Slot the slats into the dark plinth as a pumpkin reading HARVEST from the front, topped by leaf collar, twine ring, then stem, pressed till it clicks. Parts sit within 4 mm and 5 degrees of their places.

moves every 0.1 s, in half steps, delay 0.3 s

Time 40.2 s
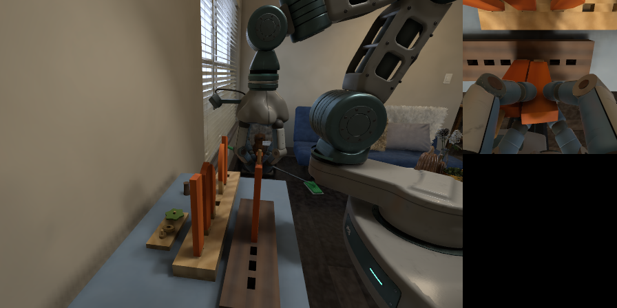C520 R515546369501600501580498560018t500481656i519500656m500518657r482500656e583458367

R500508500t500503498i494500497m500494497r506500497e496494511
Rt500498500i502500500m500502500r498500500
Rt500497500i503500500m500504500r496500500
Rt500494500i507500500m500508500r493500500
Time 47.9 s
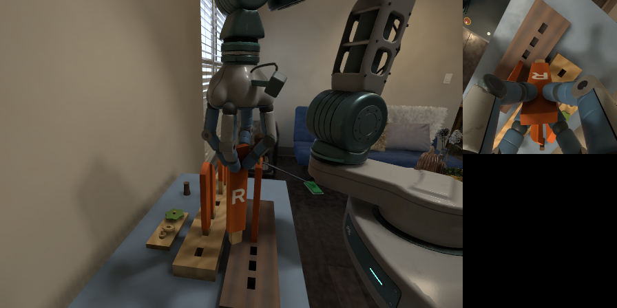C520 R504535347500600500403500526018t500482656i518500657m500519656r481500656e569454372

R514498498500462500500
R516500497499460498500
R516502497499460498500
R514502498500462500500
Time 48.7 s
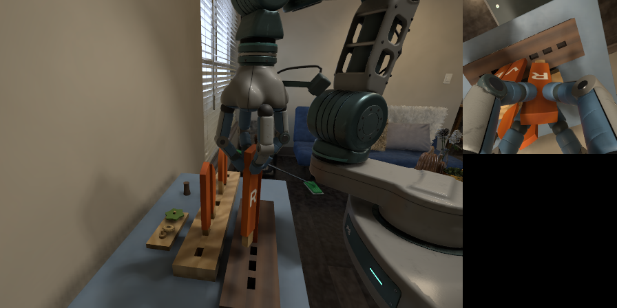C520 R510535346500600500405500469018t500482656i518500657m500519656r481500656e574455375

R510516506500468500500i465499475m499466476r534499476
R507524510500478500500i465499475m499466476r534499476
R505522511i465499475m499466476r534499476
R503512505500498500500i465499475m499466476r534499476
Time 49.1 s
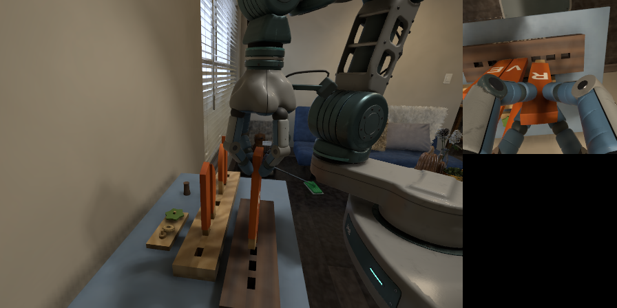C520 R512537346500600500417500444018t500482656i518500657m500519656r481500656e576456377

Ri465499475m499466476r534499476
Ri465499475m499466476r534499476
Ri465499475m499466476r534499476
Ri465499475m499466476r534499476
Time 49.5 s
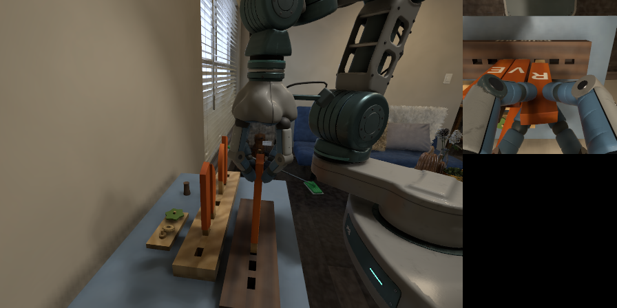C520 R513540348500600500420500440018t500482656i518500657m500519656r481500656e576456377

R498502501503500501500i465499475m499466476r534499476
R499506503i465499475m499466476r534499476
R501510502i465499475m499466476r534499476
R501512502i465499475m499466476r534498476
R500510500i465498475m499466476r534498476
R500510500i465498475m499466476r534498476
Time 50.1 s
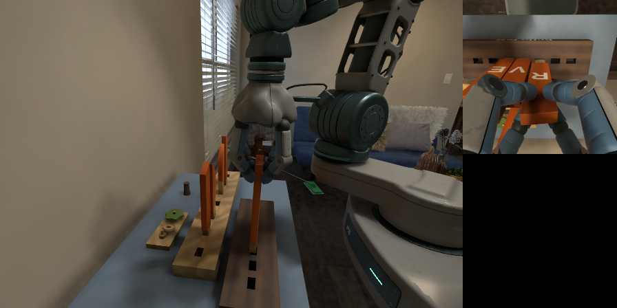C520 R513541348499600501420500440018t500482656i518500657m500519656r481500656e576456377

R500510500t500521489i465498475m499466476r534498476
R500510500i465498475m499466476r534498476e492494502
R500510500i465498475m499466476r534498476e490492503
R500510500i465498475m499466476r534498476
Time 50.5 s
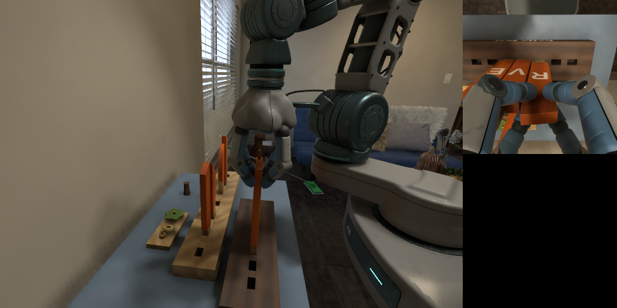C520 R513544348499600501420500440018t500482656i518500657m500519656r481500656e575455376

R500510500i465498475m499466476r534498476
R500510500i465498475m499466476r534498476
R500510500i465498475m499466476r534498476
R500510500t500516491i473499482m499473483r527499483
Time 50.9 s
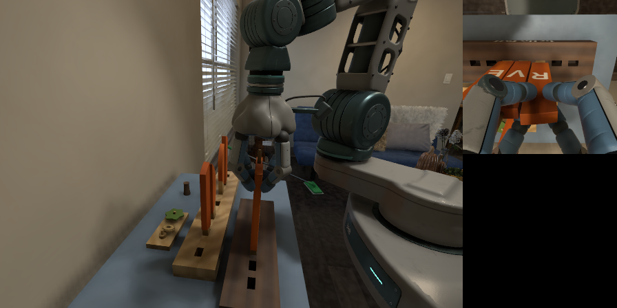C520 R513546348500600502420501440018t500482656i518500657m500519656r481500656e573454377

Rt500505497i490499495m500490495r510499495
R500504500500498500500t500499500i501500500m500501500r499500500
Rt500497500i503500500m500503500r497500500
R500500500500500500500t500495500i505500500m500505500r495500500
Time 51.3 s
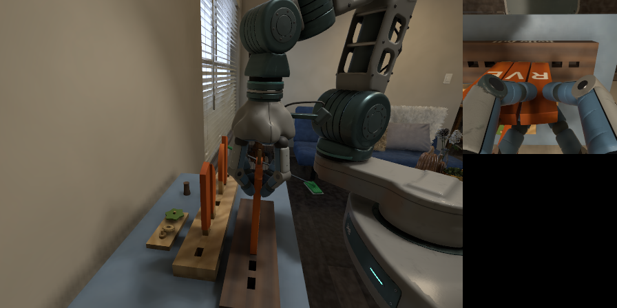C520 R513548348500600502420501440019t500481656i518500657m500519656r481500657e572454376

Rt500489500i512500500m500511500r489500500
Rt500487500i513500499m500512500r488500500
Rt500492501i509500500m500507501r492500501
Rt500498501i503500500r498500500
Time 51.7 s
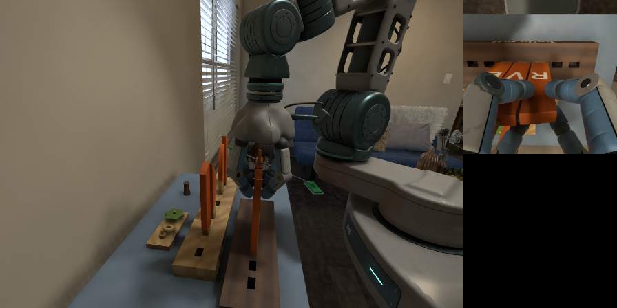C520 R513548348500600501420501440031t500475656i524500657m500525657r475500657e572454376

R500486500
R500468500m500499500r501500500
R500442500i499500500
R500420500
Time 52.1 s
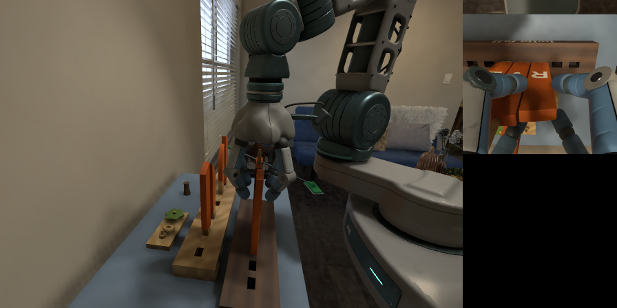C520 R513547348500600501420501440045t500468657i532500657m500532658r468500657e573454376

R488410508
R473416517
R451448532
R431488546499500498500
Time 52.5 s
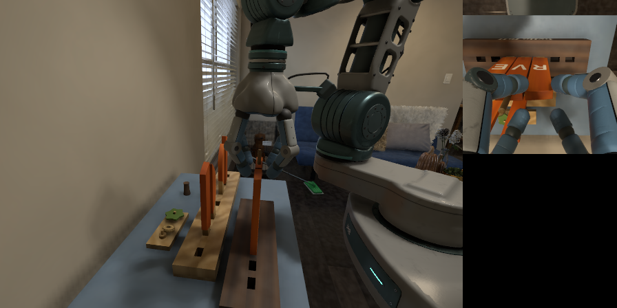C520 R511530349499600501420500440044t500468658i532500657m500532657r468500657e577455378

R421518553
R420532554
R425540552
R431546546e434504501
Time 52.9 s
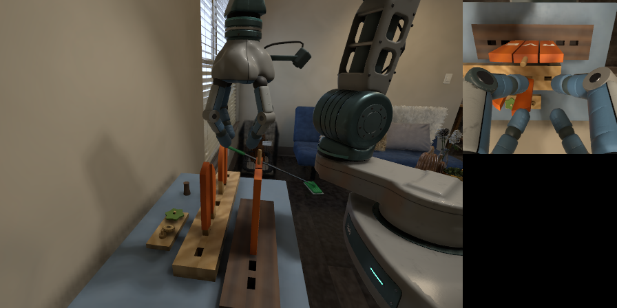C520 R498528359501600500420501440044t500468658i532500657m500532657r468500657e569453373

R454548533
R479546517499500503500
R494530505
hold
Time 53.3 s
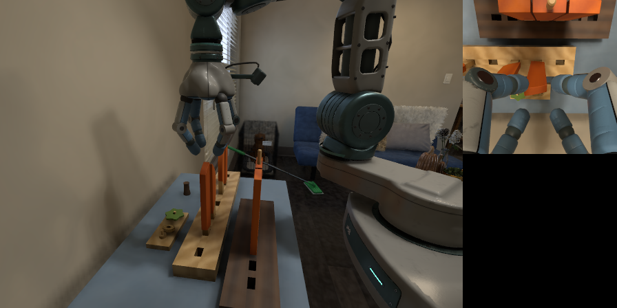C520 R486536366501600500420501440044t500468658i532500657m500532657r468500657e556454372

hold
hold
R499512498
R499528498
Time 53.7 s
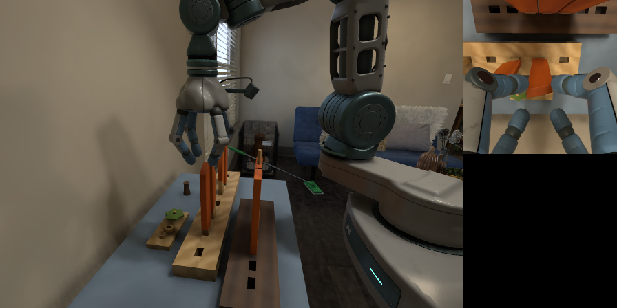C520 R485539367500600500420500440044t500468658i532500657m500532657r468500657e554454372

R499546498
R500554500t500506500i495500500m500494500r506500500
R500550500t500512500i489500500m500488500r512500500
R500536500t500512500i489500500m500488500r512500500
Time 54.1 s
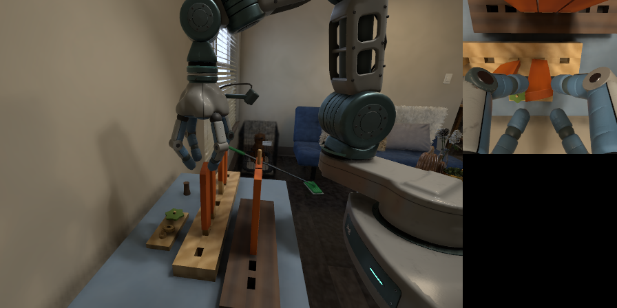C520 R485546367500600500420500440044t500469658i531500657m500532657r468500657e553454372

R500518500i489500500m500489500r511500500
Ri495500500m500495500r502500500
Rt500505497i494500497m500493496r507500496
Rt500515492i480500489m500479488r521500488
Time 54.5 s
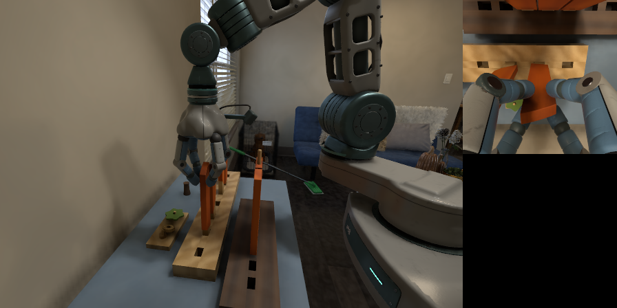C520 R485553367500600500420500440023t500479658i522500658m500521658r478500658e549455372

Rt500523486i469500479m500467478r533500478
Rt500524486i466500477m500465476r535500476
Rt500523486
R500488500
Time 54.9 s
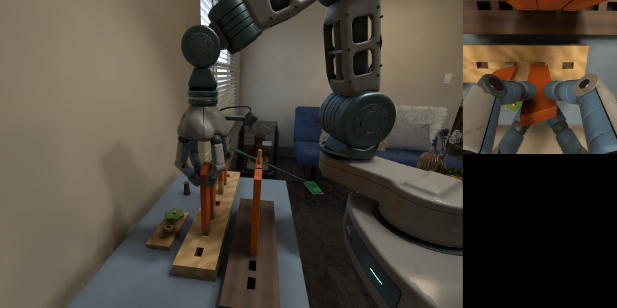C520 R485553367500600500420500440018t500482657i519500657m500519657r480500657e550455372

R500470500
R500456500502504499500
R500450500502510499500
R501458502500520500500
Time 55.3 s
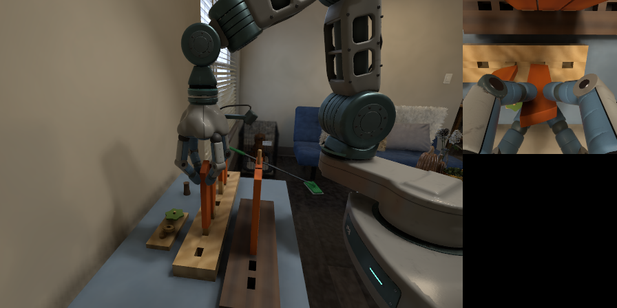C520 R485550367500600500420500440018t500482656i519500656m500519657r481500656e551455372

R503470501500530500500
R505480502500536500500
R505484502500540500500
R509486505500540500500
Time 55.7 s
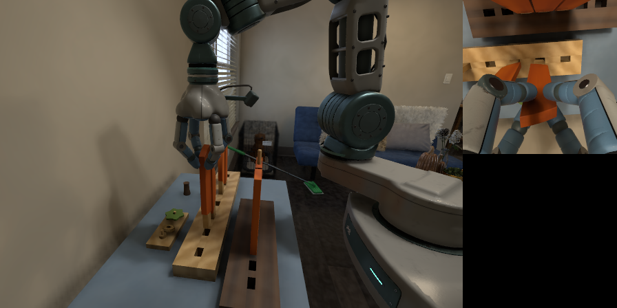C520 R486541367500600500413500451018t500482656i519500656m500519657r481500656e554454372

R510486506500538500500
R512488506500538500500
R514490506500540500500
R514492506500540500500
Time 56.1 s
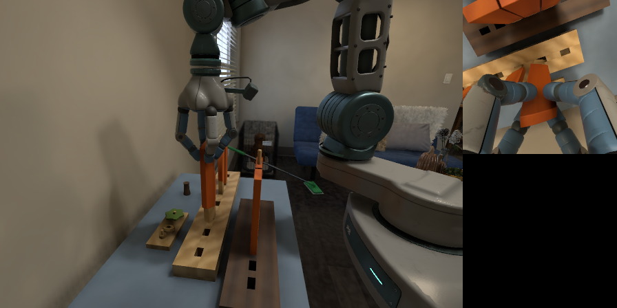C520 R487538368499600501402500478018t500482656i519500656m500519657r481500656e557453372

R515494508499538498500
R515496508499538498500
R515498508500540500500
R517498507500540500500
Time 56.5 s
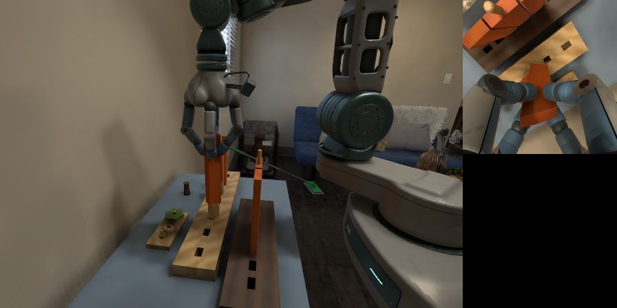C520 R491536369500600500401500510017t500482656i519500656m500519657r481500656e560453372

R517498507500538500500
R517500507502538499500
R515500508502540499500e514500506
R515500508500540500500
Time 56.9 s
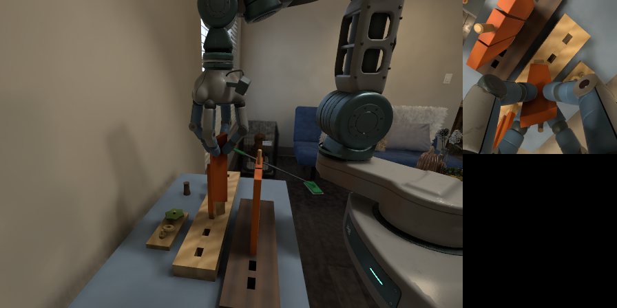C520 R494536371500600500406500535017t500482656i519500656m500519657r481500656e564453372

R518500509500540500500m499466476
R517500507500538500500
R514500506500538500500
R515500508500538500500
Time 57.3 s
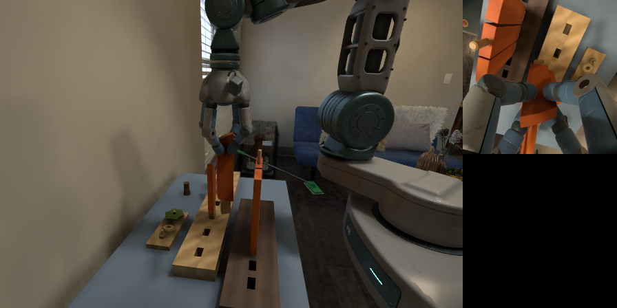C520 R497536373500600501421499561017t500482656i519500656m500519657r481500656e567453373

R516498510500540500500
R517498507500540500500
R517500507500540500500t500522488m499466476
R515500508500538500500
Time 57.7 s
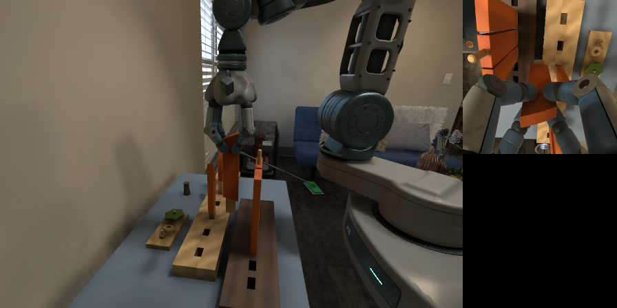C520 R500536374500600501441499581017t500482656i519500656m500519657r481500656e570453372

R515500508500538500500
R517500507502540499500
R517500507502540499500
R515500508500538500500
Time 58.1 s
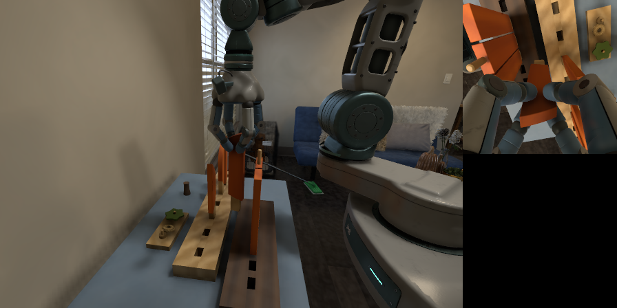C520 R504536376500600501467499594017t500482656i519500656m500519657r481500656e573454372

R515500508500538500500m499466476r534499477
R515498508500540500500m499466476r534499477
R517498507500540500500m499466476r534499477e514502502
R517500507500538500500m499466476r534499477
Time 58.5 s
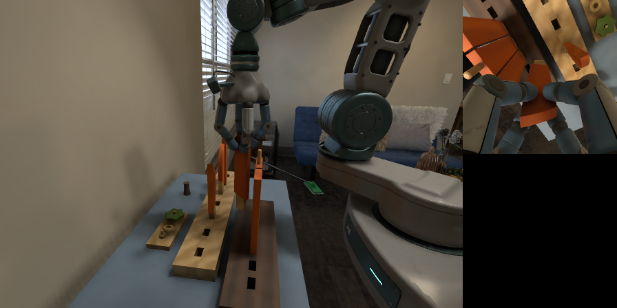C520 R507536378501600501495499600017t500482656i519500656m500519657r481500656e577454371

R518500509500538500500m499466476r534499477
R515500508500540500500m499466476r534499477
R515500508501540497500m499466476r534499477
R515500508501538497500m499466476r534499477
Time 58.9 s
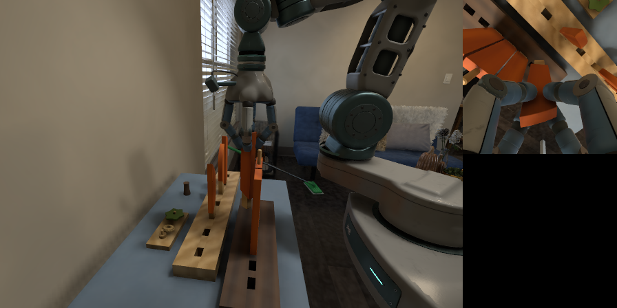C520 R511536379501600501524499597017t500482656i519500656m500519657r481500656e580455371

R515500508500538500500m498466476r534499477
R516500506500540500500i467499477m498466476r534499477
R518504505500540500500i467499477m498466476r534499477
R514508502500538500500i467499477m498466476r534499477
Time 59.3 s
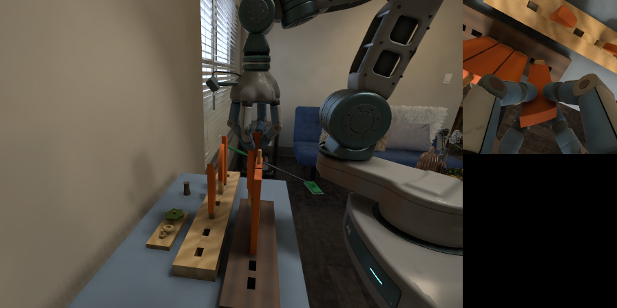C520 R514537381502600501550499586017t500482656i519500656m500519657r481500656e582456369

R512512497500538500500m498466476r534499477
R506516490500534500500m498466476r534499477e504502498
R501524484500522500500m498466476r534499477
R499522485500510500500m498466476r534499477
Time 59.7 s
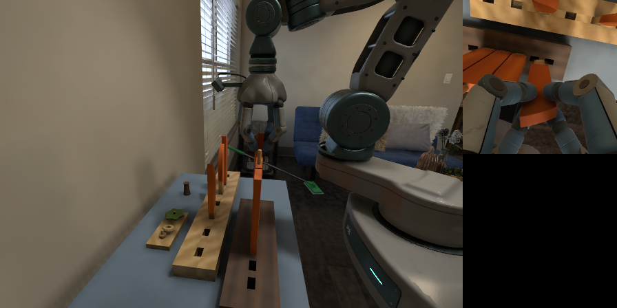C520 R517538381502600500573499568017t500482656i519500656m500519657r481500656e585457367

Ri467499478m498466476r534499477
Ri467499478m498466476r534499477
Rt500521488i467499478m498466476r534499477
Ri467499478m498465476r534499477
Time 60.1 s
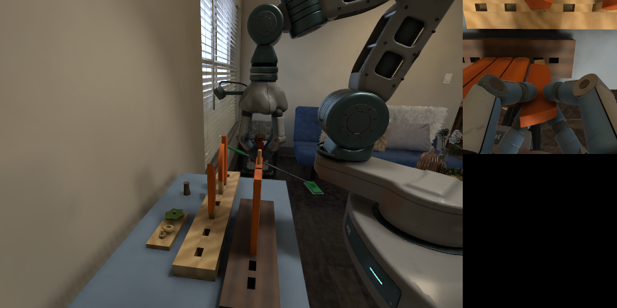C520 R517542379502600500580499560017t500482656i519500656m500519657r481500656e584457367

Ri467499477m498465475r534499477
R499502498500502500500i467499477m498466475r534499477
Ri467499477m498466475r534499477
R497504499500502500500i467499477m498466476r534499477
R497506499i467499477m498466476r534499477
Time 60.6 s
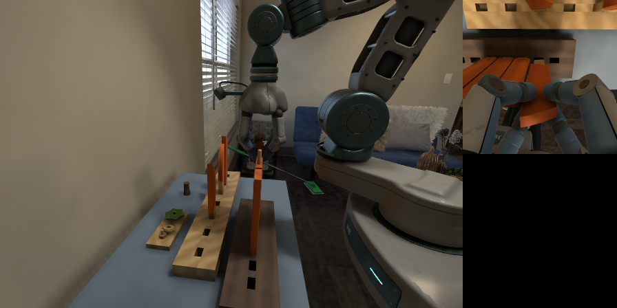C520 R517542379502600500580499559017t500482656i519500656m500518656r481500656e584457367

R499510498500502500500i467499477m498466476r534499477
R500510500i467499477m498466476r534499477
R500510500i467499477m498466476r534499477
R500510500i467499477m498466476r534499477
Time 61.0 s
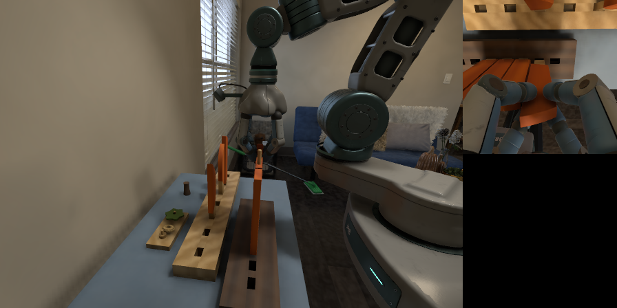C520 R517543378502600500581499559017t500482656i519500656m500518656r481500656e584457367

R500510500i467499477m498466476r534499477
R500510500i467499477m498466476r534499477e500498509
R500512500i467499477m498466476r534499477e499496512
R500512500i467499477m498466476r534499477e499496512
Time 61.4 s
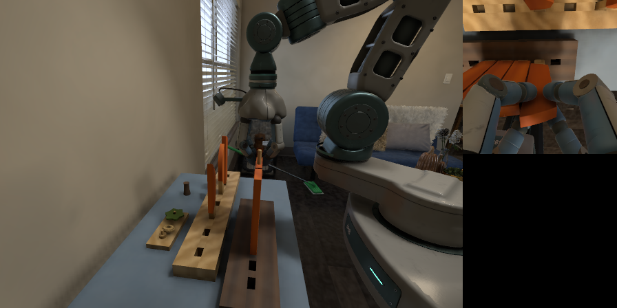C520 R517546379502600500581499558017t500482656i519500656m500518656r481500656e583457367

R500510500i467499477m498466476r534499477e499496512
R500510500t499521488i467499477m498466476r534499477e498496510
R501510502t499521488i467499477m498466476r534499477e497496508
R502510499t500516492i474499484m498473483r527499484e497496508
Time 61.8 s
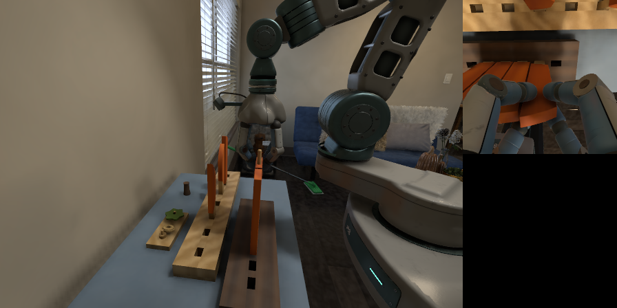C520 R517548379502600500581499558017t500482656i519500656m500518656r481500656e582456369

R502508499t500506497i491500495m499490495r510500495e498496510
R500504500t500499500i501500500m500501500r499500500e499496507
Rt500497500i503500500m500503500r497500500e500498504
Rt500495500i505500500m500505500r495500500
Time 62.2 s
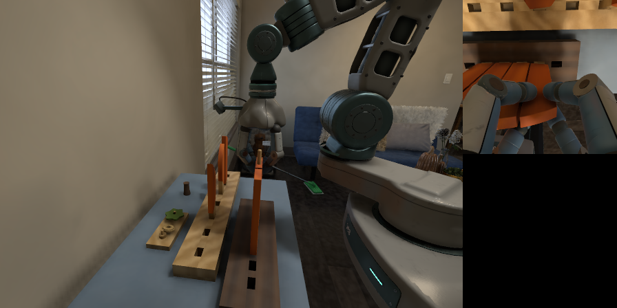C520 R517550378502600500581499558018t500482656i519500656m500519657r481500657e581455371

Rt500489500i511500500m500511500r489500500
Rt500487500i513500500m500512500r488500500
Rt500492501i508500501m500508501r493500501
Rt500498501i503500501m500503501
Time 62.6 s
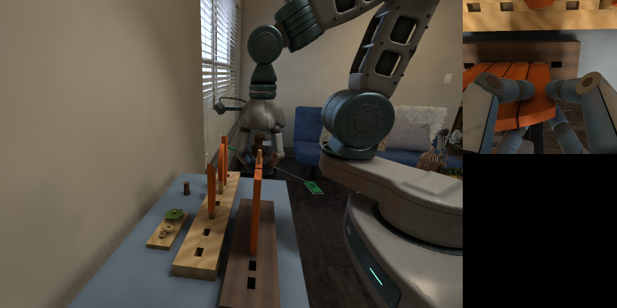C520 R517550379502600500581499558030t500476657i525500656m500525657r475500657e581455372

Ri499500501
Rm500499500r501500500
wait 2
R500480500
R500458500e520502510
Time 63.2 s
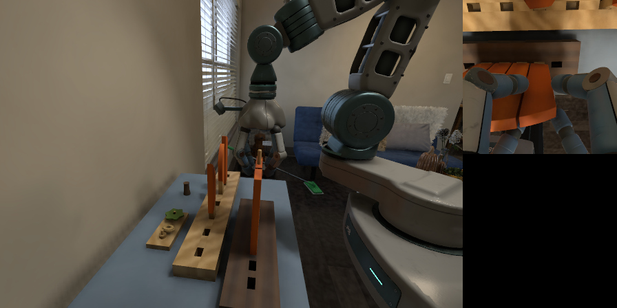C520 R517550379502600500581499558044t500468658i532500658m500532658r468500658e581455372

R499430503e528502511
R498412510500500500500
R484418532
R473442560
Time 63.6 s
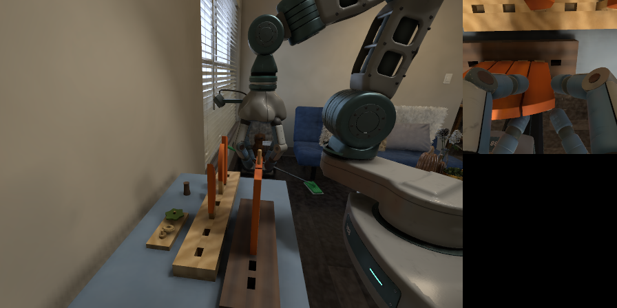C520 R517542379501600500581499558044t500469658i531500658m500532658r468500658e585456373

R465478584500500500500
R461506594
R461520599
R459524600501498502500
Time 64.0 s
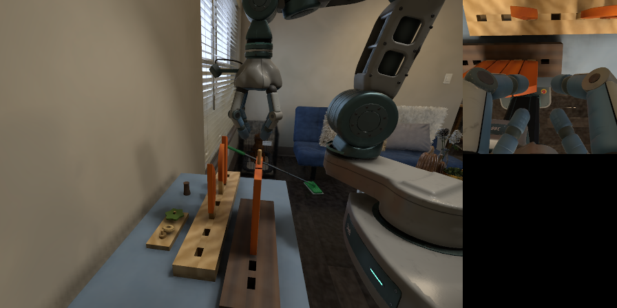C520 R512530389501600500581500559044t500469658i531500658m500532658r468500658e581454373

R459526600
R458526598
R458524598
R461524594
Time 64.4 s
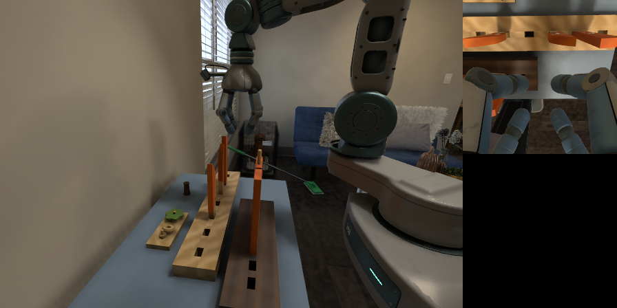C520 R504534410501600499581500559044t500469658i531500658m500532658r468500658e567453379

R470520576504498503500
R477514553
R489506528
Re498504510
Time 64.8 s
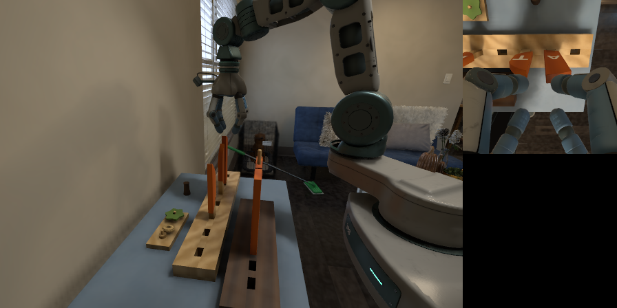C520 R496539428500600499580500560044t500469658i531500658m500532658r468500658e554457389

hold
hold
hold
R497514499
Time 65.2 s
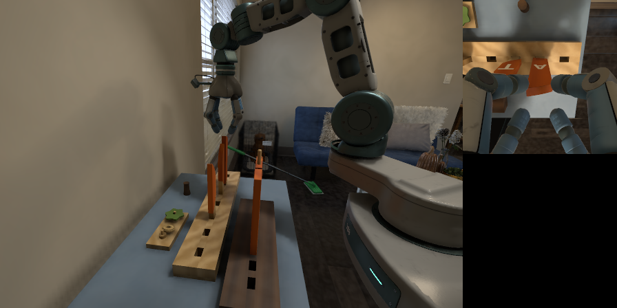C520 R495539432500600500580500560044t500469658i531500658m500532658r468500658e552458391

R500528500
R500546500
R500558500t500506500i494500500m500494500r506500500
R500552500t500512500i488500500m500487500r512500500
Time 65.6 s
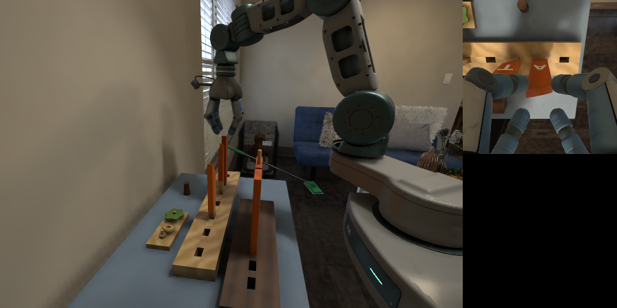C520 R495542432500600500580500560044t500469658i531500658m500532658r468500658e552458392

R500538500t500512500i488500500r512500500
R500518500500500500500r509500500
Rt500507497i488500495m500489495r512500495
Rt500515491i476500486m500476486r524500486
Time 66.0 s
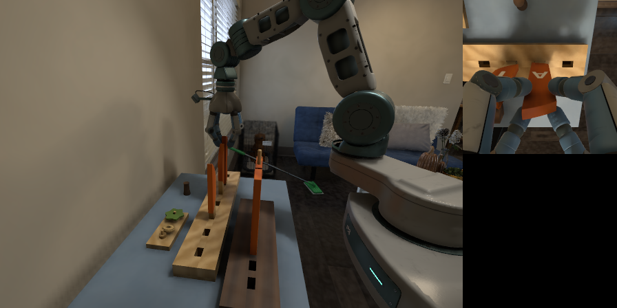C520 R495553432500600500580500560025t500478658i523500658m500523658r477500658e549460393

Rt500523485i465500475m500465475r535500475
hold
Ri467500477r533500477
Rm500467477
R500488500
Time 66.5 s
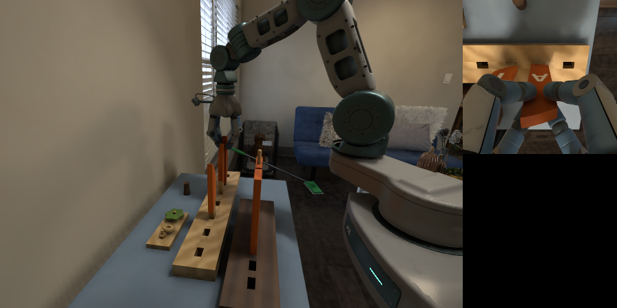C520 R495553432500600500580500560018t500482656i518500656m500519656r481500656e549460394

R500470500
R500452500500496500500
R500442500500490500500
R504444498500482500500
